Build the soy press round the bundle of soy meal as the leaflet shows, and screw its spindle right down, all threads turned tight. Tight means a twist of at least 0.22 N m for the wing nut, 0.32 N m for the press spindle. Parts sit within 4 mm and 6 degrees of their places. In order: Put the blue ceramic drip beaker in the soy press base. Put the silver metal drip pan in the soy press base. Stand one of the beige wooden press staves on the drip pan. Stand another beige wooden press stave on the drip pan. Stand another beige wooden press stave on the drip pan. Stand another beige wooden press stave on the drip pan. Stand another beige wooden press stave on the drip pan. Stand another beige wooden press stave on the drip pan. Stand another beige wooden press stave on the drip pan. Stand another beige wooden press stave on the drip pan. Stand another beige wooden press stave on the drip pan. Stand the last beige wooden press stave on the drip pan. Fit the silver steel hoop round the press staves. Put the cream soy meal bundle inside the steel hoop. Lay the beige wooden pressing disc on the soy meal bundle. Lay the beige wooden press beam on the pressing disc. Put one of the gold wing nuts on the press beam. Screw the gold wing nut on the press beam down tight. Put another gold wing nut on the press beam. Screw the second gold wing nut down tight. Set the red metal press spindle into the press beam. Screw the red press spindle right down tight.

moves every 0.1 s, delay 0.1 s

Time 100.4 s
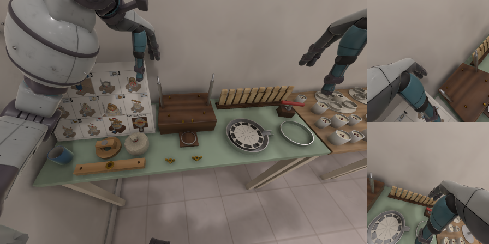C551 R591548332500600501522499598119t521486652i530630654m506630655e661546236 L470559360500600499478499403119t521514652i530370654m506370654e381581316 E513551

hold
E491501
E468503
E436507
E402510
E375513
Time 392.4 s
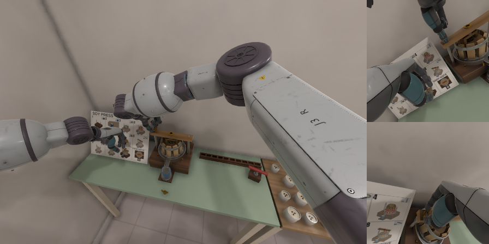C539 R456625393503600506564493577003t517541653i525574655m509555588e537529331 L412640369500600500479500402014t522459653i534425655m509424655e332551261 E506538

R501499499500498500500i500496499m500500498
R501499499500490500500t505502499i499500499m500500502e515504502
R501499499500484500500t505497500i499504500m500500506e526510504
R502500499500482501500t504495500i499506500m500500503e530514504
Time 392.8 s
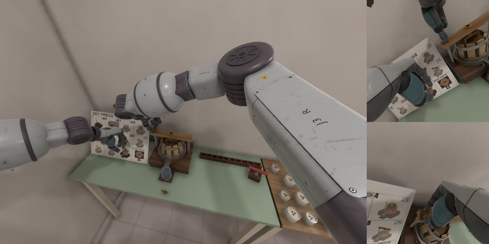C539 R457625393503600507559493581003t517541653i525575655m509555586e540529331 L413640369500600500479500402014t522459653i534425655m509424654e332551261 E506538

R501497499500484501500t503495500i499506500m500500503e528514503 L501499500500502500500
R500488500500491500500i498505500m500500503e521513502 L500497500500506500500
R500485496t500502500i499499500e515510501 L499498500500513500500
R503483488t501507499i501493499m500500501 L499499500500521500500
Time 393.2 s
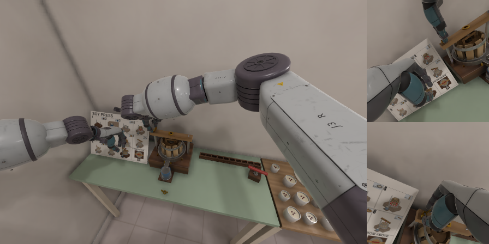C539 R457623393502600507541493591011t521536653i524580655m509554590e550535332 L412639369500600500477500403014t522459653i534425655m509424655e331551261 E506538

R507489478500501501500t500502501i500498500m500500501 L499500501500524500500
R512509463500502500500t500501500i500498499 L500502501499520500500
R516527453500503500500t500504499i501495499m500500498e513510501 L501503501499513500500
R516537450501503500500t499500500i500501500m499500500e510515501 L501502501500507500500
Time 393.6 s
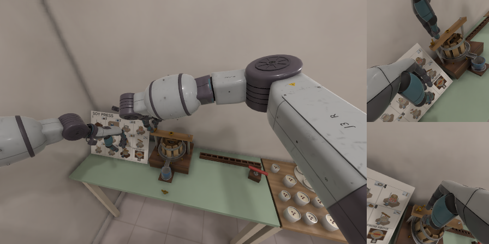C539 R460619384501600508542492590006t522539653i523578655m509554593e557535332 L412639369500600500448500415014t522459653i534425655m509424654e332551261 E506538

R516539451500503499500t500502500i500499500m500500499e508519501
R515541451500503499500t499497501i499503501m500500501e505522500
R515542452500503499500m500500501e503524500
R516541452500503499500t500498500e501526500
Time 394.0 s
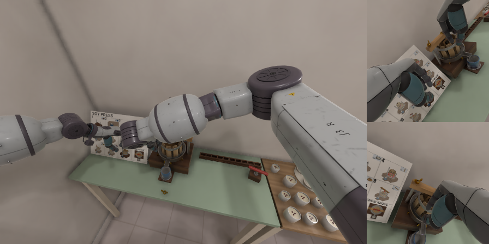C539 R466635363501600509546491588004t521541653i524576654m509554592e560543332 L412639369500600500442500418014t522459653i534425655m509424655e332551261 E506538

R516543452500503499500t500499500e500530499
R515543454500503500500e498532498
R514544457500503500500e496533497
R513547460e494536497
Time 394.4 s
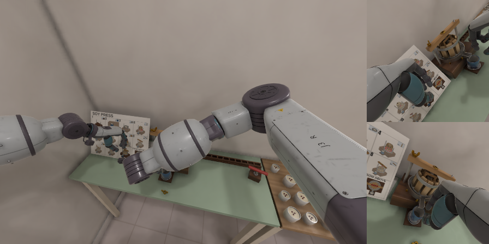C539 R473653343502599510549490586007t521539653i523577655m508554593e561555332 L412639369500600500443500418014t522459653i534425655m509424654e332551261 E506538

R510544467500502499500e495537495
R506534479e501539493
R503522491e506533492
R502512497e506520495
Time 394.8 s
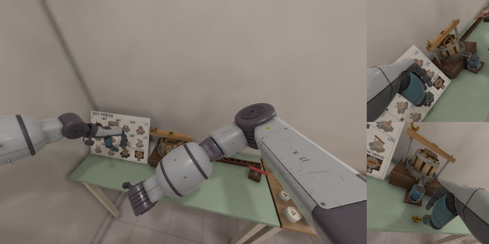C539 R477670330502599511552490585007t521539653i523577655m508554593e560570330 L412639369500600500443500418014t522459653i534425655m509424654e332551261 E506538

hold
hold
hold
hold
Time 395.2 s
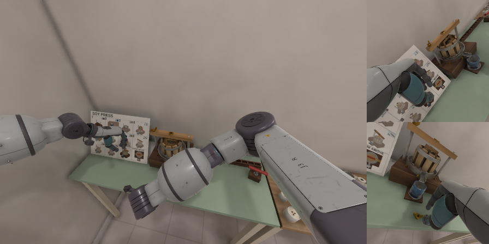C539 R478673329503599511552490585007t521539653i523577655m508554593e561575329 L412639369500600500443500418014t522459653i534425655m509424654e332551261 E506538

hold
R500508500
R500516500t500502500i500498500
R499520500t500505500i500495500e502520494
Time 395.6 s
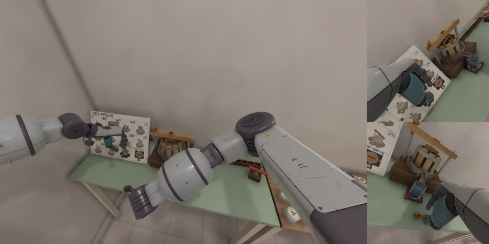C539 R478674329503599510552490585007t521539653i523577655m508554593e561576328 L412639369500600500443500418014t522459653i534425655m509424654e332551261 E506538

R499517501500499500500e507524492
R500511500t500504500i501495500e507518493
R501504500t500504500i501495500
Rt500504500i501495500
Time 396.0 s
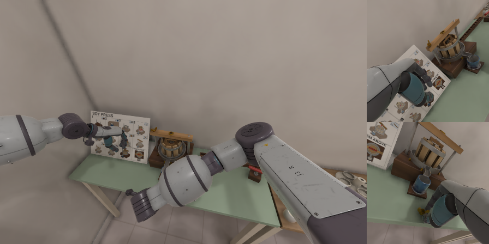C539 R477681329503599510551490585000t521543653i524572655m508554593e563585326 L412640369500600500443500418014t522459653i534425655m509424654e332551261 E506538

Rt500504500i500495500
Rt500504500i500495500
Rt500501499i500498499
Rt501505498i501493497m500500498
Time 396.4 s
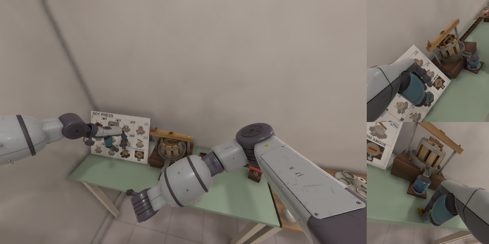C539 R478681329503599510551490585000t521547654i524568656m508554593e563585326 L412640369500600500443500418014t522459653i534425655m509424654e332551261 E506538

Rt501511496i502488495m500499496
R500499500t502514496i503486495
R500494500i502487495m500500496
R500488500t501509497i501491497m500500496
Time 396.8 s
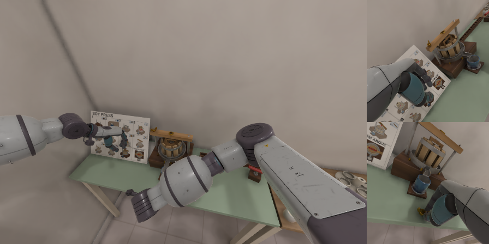C539 R478682329503599510551490585000t521547653i525566655m508554590e563585326 L412640369500600500443500418014t522459653i534425655m509424654e332551261 E506538

R500485500t501505498i500495498m500500496
R500486500m500500496
R500491500m500500496
Rt501505499m501500496
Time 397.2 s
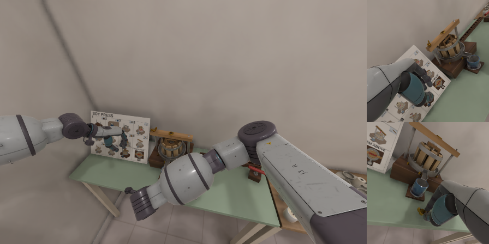C539 R478676329502599510551490585000t521547653i525567655m508554585e564582326 L412640369500600500443500418014t522459653i534425655m509424654e332551261 E506538

hold
Rm500501498
hold
hold
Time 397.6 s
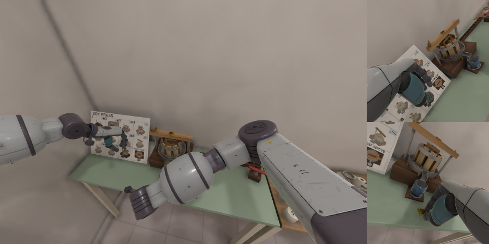C539 R478675329503599510551490585000t521547653i525567655m509554581e564582326 L412640369500600500443500418014t522459653i534425655m509424654e332551261 E506538

Re502505499
Re509519493
Re515531487
Rt502506498i501494498m500501499e515534484
R500500500t502508498i501492498e514534483
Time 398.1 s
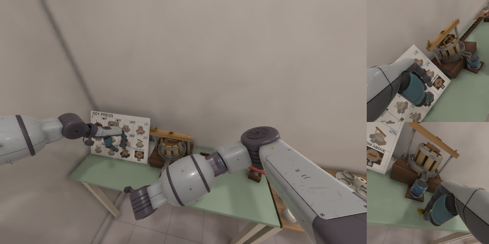C539 R478675329503599510551490585000t521547653i525567655m509555580e568589323 L412640369500600500443500418014t522459653i534425655m509424654e332551261 E506538

Rt502509497i502491497e512534481
Rt502510497i502489496e511533480
Rt502511496i502488495e509532480
Rt502513495i502487495e508532479
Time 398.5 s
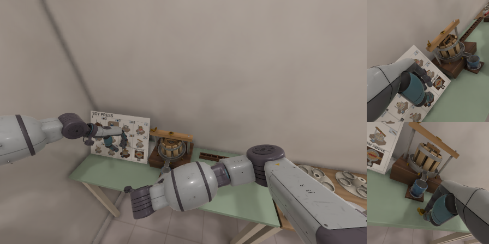C539 R478675329503600509551490585000t521548653i525567655m509556579e573603316 L412639369500600500443500418014t522459653i534425655m509424654e332551261 E506538

Rt502513496m500500499e506531478
Re505529477
R499501499e503527478
R500497500e503514488
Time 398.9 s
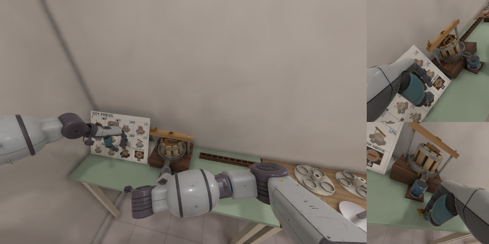C539 R478675329503600510551490585000t521548653i525567655m509556579e576616307 L412639369500600500443500418014t522459653i534425655m509424654e332551261 E506538

R502489503501498500500e505495503
R505477510501492500500t502508497i501491497e514478513
R511465519500483501500t501504499i500495499e530463517
R516457528500476501500t502505498i501494498e546451517
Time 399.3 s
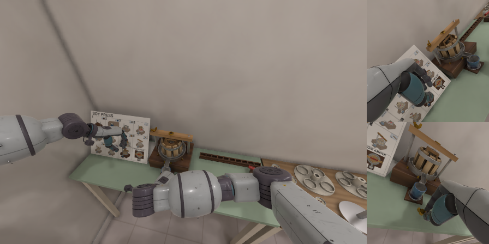C539 R479670331502599511547490588000t521548653i525567655m509556578e579616306 L412640369500600500443500418014t522459653i534425655m509424654e332551261 E506538

R520455535500471501500t502507498i501492497e557443512
R522457537499468502500t502509497i502491497e564448500
R523458539499466502500t502511497i502490497e565451490
R523461539499466502500t502512496i502489496e561450486
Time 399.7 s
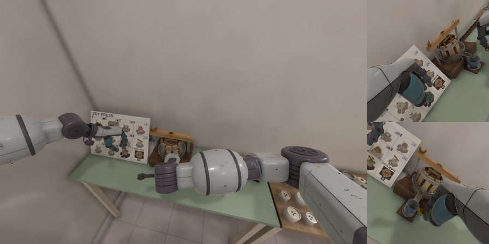C539 R486652344498599511509490599000t521547653i525567655m509556578e600594311 L412639369500600500443500418014t522459653i534425655m509424654e332551261 E506538

R522460539499466503500t502513496i502487495e554446485
R522462539499466503500e546447485
R522462539499467503500e537448487
R520464537499469503500e525450491
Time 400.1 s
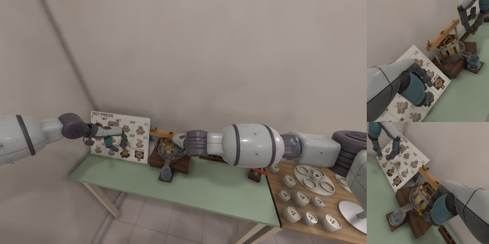C539 R495636360493600507461491592000t521548653i525566655m509556578e622572306 L412640369500600500443500418014t522459653i534425655m509424654e332551261 E506538

R517470533499474503500
R515475529499477503500
R514479527498478502500
R514482527499479502500
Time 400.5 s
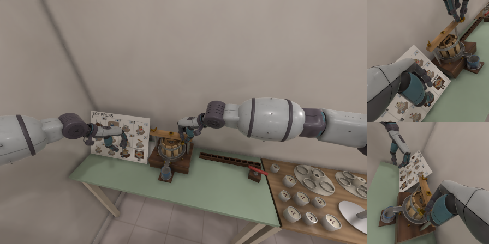C539 R502624373490599503428491569000t521548653i526566655m509556578e629555304 L412640369500600500443500418014t522459653i534425655m509424654e332551261 E506538

R513486527499479502500e494507504
R512493524499481501500e492524505 L500500500
R508503516499487501500
R504512507499493500500
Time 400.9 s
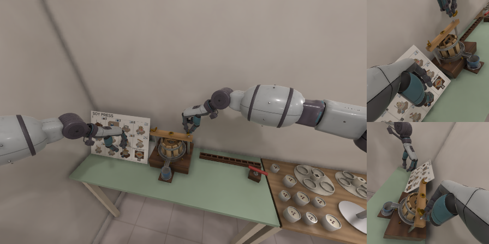C539 R507618383488599499413490548000t521548653i526566655m509556578e627555306 L412640369500600500443500418014t522459653i534425655m509424654e332551261 E506538

R501508503
Rt503512496i501488496
Rt502508498i500493498
Rt502505499i500495499
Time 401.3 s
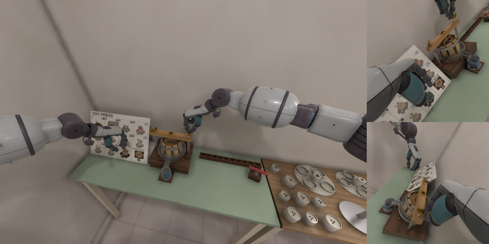C539 R509621386488599497409490539000t521548653i525566655m509556578e625559306 L412639369500600500443500418014t522459653i534425655m509424655e332551261 E506538

Ri501495498m500500501
hold
Rt502506498
hold
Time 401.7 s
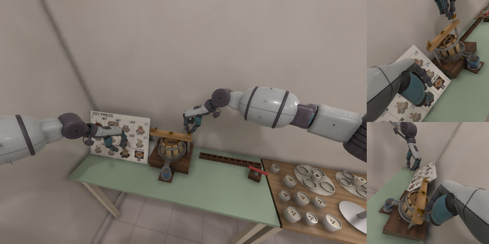C539 R509621386488599497409490539000t521547653i525567655m509556579e625559306 L412639369500600500443500418014t522459653i534425655m509424654e332551261 E506538

hold
R500500500500500501500
R500502500500500502500
R500504501500500502500
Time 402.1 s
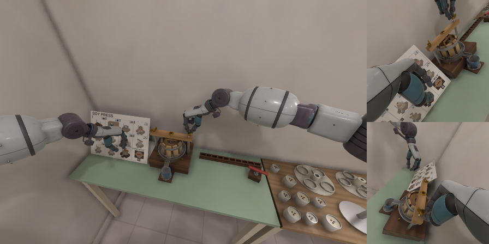C539 R509621386488599497409490539000t521548653i525567655m509556579e625560306 L412639369500600500443500418014t522459653i534425655m509424655e332551261 E506538

R500505501499500502500
R500505500
R500505500
R500504500
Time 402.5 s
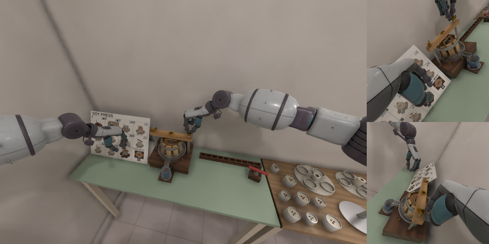C539 R508623386485599496409488539000t521548653i525567655m509556579e625562305 L412639369500600500443500418014t522459653i534425655m509424654e332551261 E506538

hold
R500503500t502507498i501493498
R500500500t502509498i501491497
hold
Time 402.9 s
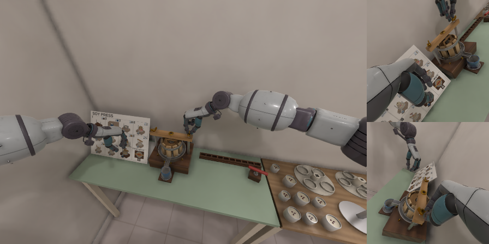C539 R508623386485599497409488539000t522548653i525567655m509556579e625563306 L412639369500600500443500418014t522459653i534425655m509424654e332551261 E506538

Rm500500499
Rt502508497
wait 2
R502501499500512500500t502505499i501494498
R503501498500523500500m500500501
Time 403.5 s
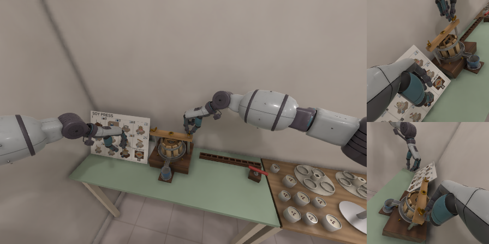C539 R509623386485599496409488539000t521548653i525567655m509556578e625562305 L412639369500600500443500418014t522459653i534425655m509424654e332551261 E506538

R504501496500527500500e513494489
R503501496500527500500t502507498i501492498e510514488
R503501496501527500500t503509497i502489496e507531488
R502502495501531499500t503510497i502487496m500500499e501547489
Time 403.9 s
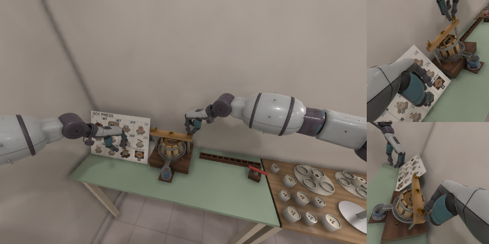C539 R510623386485599501428488569000t521548653i525568655m509556579e630561302 L412640369500600500443500418014t522459653i534425655m509424654e332551261 E506538

R502502495500536499500t503511496i502486495e493550492
R502501495500536500500t503512496
R501501495501533500500
R501501496501523499500
